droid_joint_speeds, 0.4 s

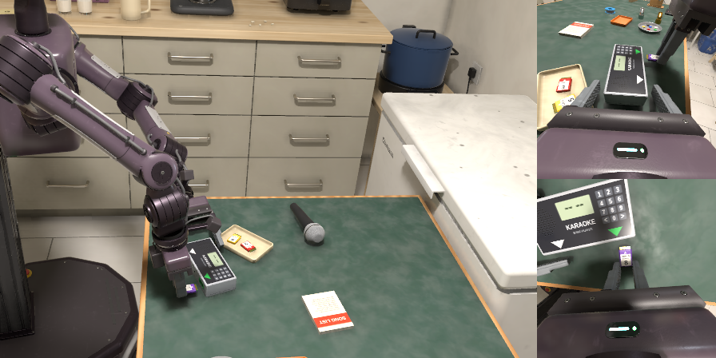R joints 17 132 -54 119 -36 19 -77, 285 -537 31, 13 0 -99, 2 -100 0, 21. L joints 54 -15 -88 72 -17 -17 -124, 353 -417 25, 12 -91 -41, -99 -13 0, 94. Torso joints 549. Camera 89 -1464 897, 31 79 -53, 94 -32 8

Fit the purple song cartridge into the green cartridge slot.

[-0.05, 0.00, 0.05, -0.02, 0.02, 0.05, -0.23, 1.00, 0.00, 0.00, 0.00, 0.00, 0.00, 0.00, 0.00, 0.15, 0.000]
